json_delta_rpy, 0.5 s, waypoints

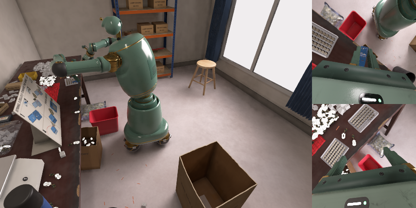R 591 -56 833, 62 -1 -79, -2 -100 0, 110. L 499 204 808, -19 -32 -93, -87 50 1, 21. Base. Camera -431 1236 1450, 20 -78 -59, -97 -24 0

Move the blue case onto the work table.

{"right": {"position": {"x": -0.2, "y": 0.2, "z": 0.2}}, "left": {"position": {"x": 60.3, "y": -1.9, "z": -36.6}, "grip": 0.14}, "base": {"forward": -0.1, "left": -0.3, "turn_left": 0.0}}
